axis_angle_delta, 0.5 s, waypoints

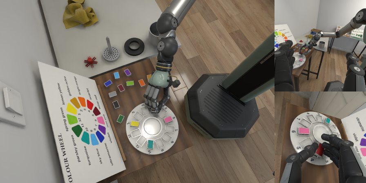R 584 -273 60, 67 45 -59, 74 -43 52, 8, tips 0 -14 145, 23 12 146, 0 12 146, -23 13 147. L 515 87 327, -24 -97 -7, -97 23 10, 126, tips 0 76 145, 23 -74 147, 0 -74 147, -23 -74 147. Camera 788 -184 748, -27 -26 -93, -69 72 0

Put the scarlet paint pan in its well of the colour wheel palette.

right position: 0.0 -0.1 -1.7; rotation: 0.07 0.37 0.93 0.5; gripper: 0.6; thumb: 0.0 0.1 -0.1; index: 0.0 0.1 0.0; middle: 0.0 0.1 0.0; ring: 0.0 -0.3 -0.1
left position: 0.0 0.0 0.0; rotation: -0.02 -0.96 0.28 0.1
